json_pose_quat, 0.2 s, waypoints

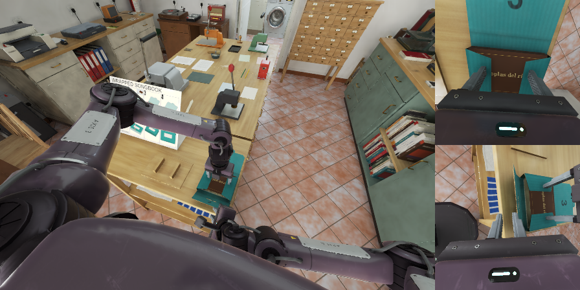R 268 90 54, 42 44 -80, 89 -2 46, 19. L 421 127 33, 0 0 -100, 0 -100 0, 85. Base. Head 20 52. Camera 124 26 670, 58 21 -78, 34 -94 0
{"right": {"position": [0.268, 0.090, 0.054], "rotation": [0.007, 0.639, 0.700, 0.320], "gripper": 0.019}, "left": {"position": [0.421, 0.127, 0.033], "rotation": [0.000, -1.000, -0.001, 0.000], "gripper": 0.085}, "base": [0.000, 0.000, 0.000], "head": [0.351, 0.899]}

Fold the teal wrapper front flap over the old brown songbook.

{"right": {"position": [0.302, 0.090, 0.060], "rotation": [0.036, 0.631, 0.699, 0.334], "gripper": 0.020}, "left": {"position": [0.421, 0.128, 0.031], "rotation": [0.002, -1.000, -0.002, 0.001]}, "head": [0.349, 0.899]}
